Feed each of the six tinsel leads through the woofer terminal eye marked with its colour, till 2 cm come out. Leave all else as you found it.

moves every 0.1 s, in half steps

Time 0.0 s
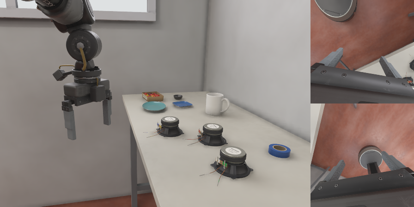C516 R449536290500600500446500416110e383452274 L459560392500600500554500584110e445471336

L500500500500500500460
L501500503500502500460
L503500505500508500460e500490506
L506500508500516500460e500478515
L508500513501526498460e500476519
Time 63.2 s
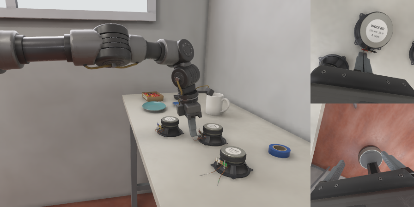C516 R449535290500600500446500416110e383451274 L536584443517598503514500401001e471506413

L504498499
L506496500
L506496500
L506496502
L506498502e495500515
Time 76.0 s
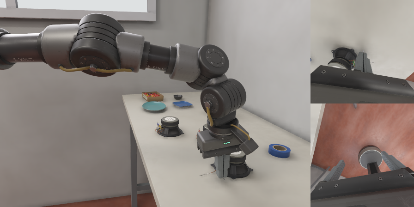C516 R449535290500600500446500416110e383451274 L545585381512598517404516477001e472504373

L502492501484408484500
L501494503483404486500
L501496503483404486500e500484508
L499500502483402486500e500494508
L500500500483398486500e501502509
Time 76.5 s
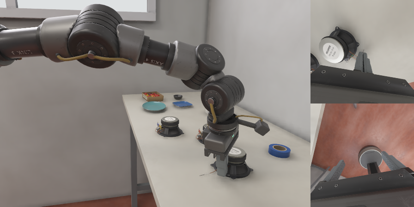C516 R449535290500600500446500416110e383451274 L545584381512598513452517414001e472500374

L500500500481392486500e501502509
L500500500481386486500e501504509
L497502501481390488500e500500508
L497502501484402491500e498502512
L498502499487424494500
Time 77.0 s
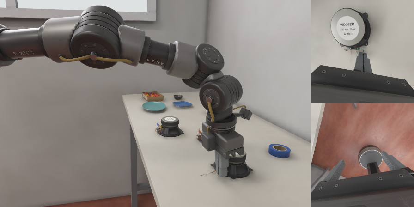C516 R449535290500600500446500416110e383451274 L545584381512599509536504407001e472500376

L501500498491446495500
L498500499494470498500e503506505
L500500500496486499500
L499500502500496500500
L500500500500498500500
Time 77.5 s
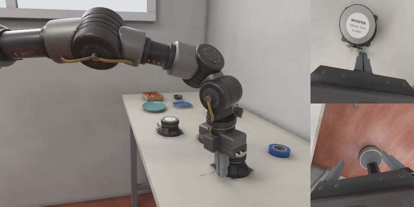C516 R449535290500600500446500416110e383451274 L545584381512599508554500416001e472501377

hold
hold
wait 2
L499500504
L496500505
L495500509501500498500
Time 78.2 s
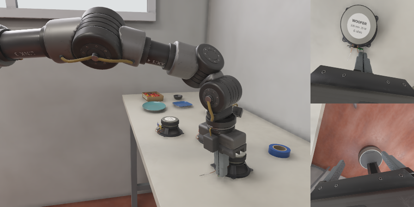C516 R449535290500600500446500416110e383451274 L545584382512599508554500416001e472500377

L494498513
L494498513
L495498511501500498500
hold
hold
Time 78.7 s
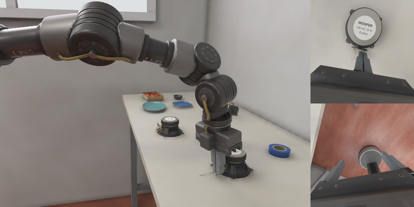C516 R449535290500600500446500416110e383451274 L544584384513599508554500416001e472498374

L502498501
hold
L503498503
hold
L503498503
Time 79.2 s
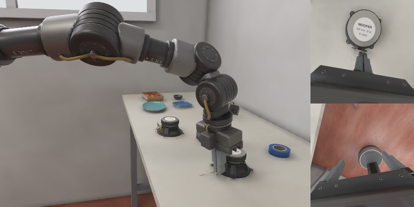C516 R449535290500600500446500416110e383451274 L544584385513599508554500416001e472499375

hold
L503498503
hold
L504496501
L504496501
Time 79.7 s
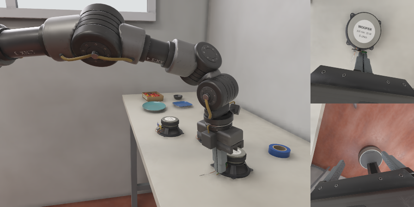C516 R449535290500600500446500416110e383451274 L545584385513599508554500416001e472499377

hold
L501498503
hold
L502498501500500500508
hold
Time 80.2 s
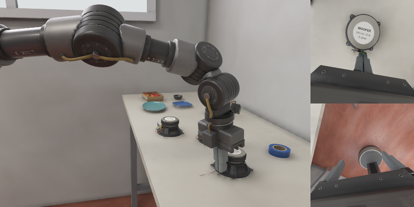C516 R449535290500600500446500416110e383451274 L546583385513599508554500416001e472500378

hold
hold
hold
L498498499
L496496499
L495496496
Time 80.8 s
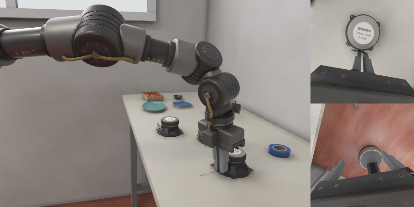C516 R449535290500600500446500416110e383451274 L546583385513599508554500416008e472499378

L493496496503500499500
L488500492506500494500
L485502489509500486500
L481504486512500481500
L483502488513500479500
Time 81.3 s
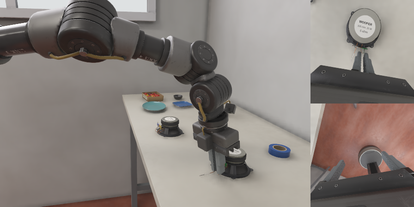C516 R449535290500600500446500416110e383451274 L543583384520597513554500416008e469496363

L488500492511500485500
hold
hold
L499502502
hold
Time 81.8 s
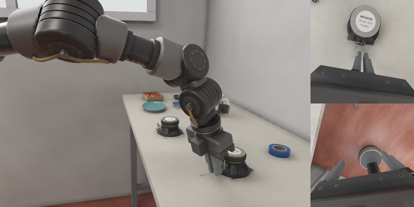C516 R449535290500600500446500416110e383451274 L541584383527595517554500416008e465496354

L498498499501500498500
hold
hold
hold
L502504501499498502500
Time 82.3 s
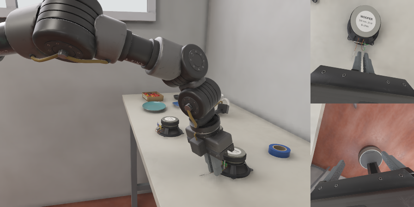C516 R449535290500600500446500416110e383451274 L541583383528594518554500416008e465496353

L504508501497496503500
L506512502496494507500
L508514502495492509500
L507514504496492507500
L505510504496494505500
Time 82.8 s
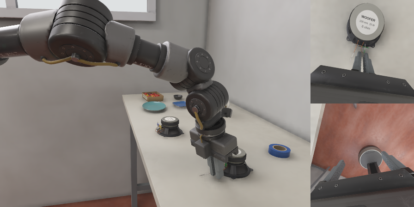C516 R449535290500600500446500416110e383451274 L543586383522596516558500419008e468498360

hold
hold
hold
L501500498500500500497
hold
hold
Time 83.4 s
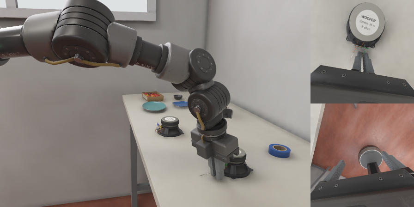C516 R449535290500600500446500416110e383451274 L543587383521597516559500419007e469499362

hold
hold
hold
L502498501497500501500
L503496503496502505500
L506496506493504508500
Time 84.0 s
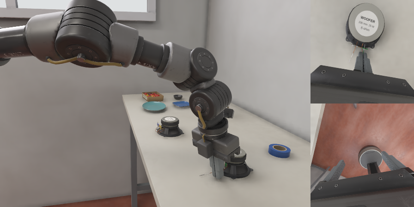C516 R449535290500600500446500416110e383451274 L544586383519597514558500419001e469499364

L508496509493506510500
L508496507493506510500
L508494507495506509500
L506496506496506507500
L505496506496504505500
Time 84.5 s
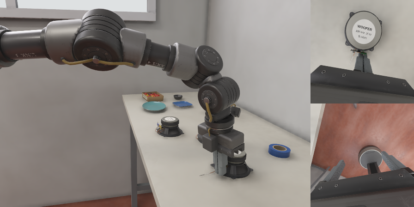C516 R449535290500600500446500416110e383451274 L545586385512599509554501416001e473501377

hold
L502498501497500501508
hold
hold
L498500499
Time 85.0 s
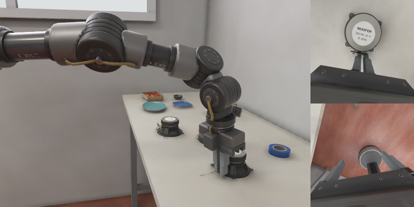C516 R449535290500600500446500416110e383451274 L546585386511599507554500416008e473503381

hold
L498494499
L499488497
L497482497
L493484496501500498500
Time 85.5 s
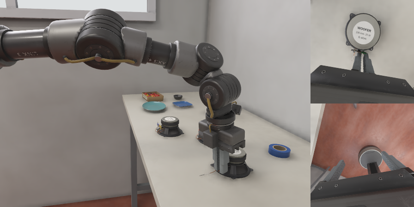C516 R449535290500600500446500416110e383451274 L545583385511599507554500416008e473501380

L486494491507500492500
L483500488511500485500
L481502486515500479500
L485500489515500478500
L489500495512500483500
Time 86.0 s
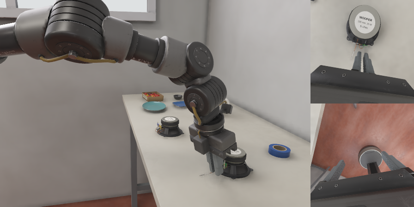C516 R449535290500600500446500416110e383451274 L542583383525596516554500416008e467496359

L494500500
L497500501503500497500
hold
hold
hold
